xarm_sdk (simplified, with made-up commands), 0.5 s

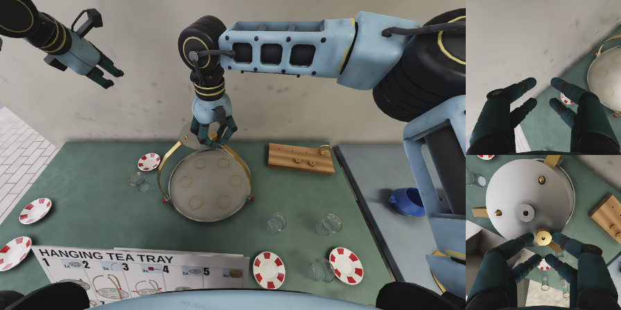R 442 46 301, 0 0 -100, 48 -87 0, 26, tips 19 -21 131, 19 21 131, -19 10 128, -19 -10 128. L 579 327 409, 64 0 -77, -54 -71 -45, 21, tips 19 18 131, 19 -18 131, -19 -18 131, -19 18 131. Base. Head 0 52. Camera 129 2 635, 61 0 -79, 0 -100 0
right.set_servo_cartesian([442.3, 46.4, 301.0, -179.9, 0.2, 29.0])
right.set_gripper_position(197)
right.move_thumb(18.6, -21.4, 130.6)
right.move_index(18.6, 20.7, 131.1)
right.move_middle(-18.6, 10.0, 127.8)
right.move_ring(-18.6, -10.5, 127.7)
left.set_servo_cartesian([579.3, 327.0, 408.8, -149.4, -26.9, -52.5])
left.set_gripper_position(156)
left.move_thumb(19.1, 18.5, 131.0)
left.move_index(18.6, -18.2, 131.2)
left.move_middle(-18.6, -18.3, 130.6)
left.move_ring(-18.6, 17.6, 130.8)
base.move(0.0, 0.0, 0.0)
head.move(0.0, 52.1)

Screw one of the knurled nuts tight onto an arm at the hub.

right.set_servo_cartesian([462.6, 37.6, 300.9, -179.9, 0.2, 104.0])
right.set_gripper_position(233)
right.move_thumb(18.6, -23.4, 130.6)
right.move_index(18.6, 23.3, 130.7)
right.move_middle(-18.6, 22.4, 130.5)
right.move_ring(-18.6, -22.5, 130.3)
left.set_servo_cartesian([579.3, 327.4, 408.7, -149.4, -26.8, -52.5])
left.set_gripper_position(157)
left.move_thumb(19.1, 18.6, 131.1)
left.move_index(18.6, -18.9, 131.3)
left.move_middle(-18.6, -18.9, 130.6)
left.move_ring(-18.6, 17.6, 130.9)
base.move(-0.1, -0.1, 0.0)
